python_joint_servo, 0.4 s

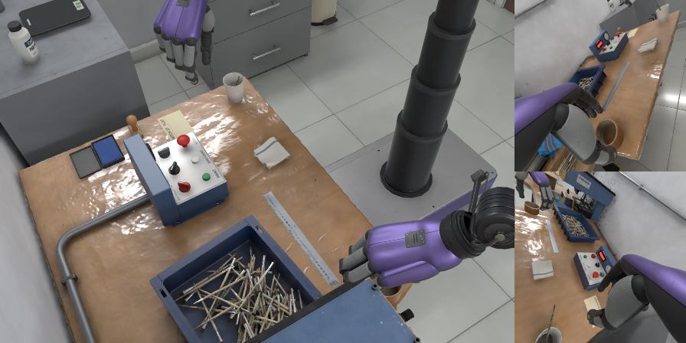R joints 88 56 -113 114 55 -34 35, 684 -285 210, 0 0 -100, 76 64 0, 36, tips 26 38 218, 27 125 219, 11 77 130, -17 71 115, -37 69 104. L joints 53 74 -91 113 48 -24 23, 580 459 79, 0 0 -100, -82 57 0, 107, tips 26 -17 218, 37 -149 219, 7 -150 219, -22 -151 213, -48 -154 191. Torso joints 638. Camera 1043 774 1129, -27 -55 -79, -87 50 -5
right.servo_j([1.531, 0.986, -1.970, 1.986, 0.964, -0.593, 0.607])
right.gripper.move(0.036)
right.move_thumb(0.026, 0.038, 0.218)
right.move_index(0.027, 0.125, 0.219)
right.move_middle(0.011, 0.077, 0.130)
right.move_ring(-0.017, 0.071, 0.115)
right.move_little(-0.037, 0.069, 0.104)
left.servo_j([0.926, 1.299, -1.589, 1.970, 0.840, -0.427, 0.394])
left.gripper.move(0.107)
left.move_thumb(0.026, -0.017, 0.218)
left.move_index(0.037, -0.149, 0.219)
left.move_middle(0.007, -0.150, 0.219)
left.move_ring(-0.022, -0.151, 0.213)
left.move_little(-0.048, -0.154, 0.191)
torso.move(0.638)

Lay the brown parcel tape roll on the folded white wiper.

right.servo_j([1.530, 0.985, -1.970, 1.985, 0.963, -0.592, 0.607])
right.move_middle(0.010, 0.077, 0.129)
left.servo_j([0.898, 1.265, -1.608, 1.920, 0.772, -0.387, 0.441])
left.gripper.move(0.108)
left.move_thumb(0.026, -0.015, 0.218)
left.move_middle(0.007, -0.149, 0.219)
left.move_ring(-0.022, -0.150, 0.213)
torso.move(0.639)
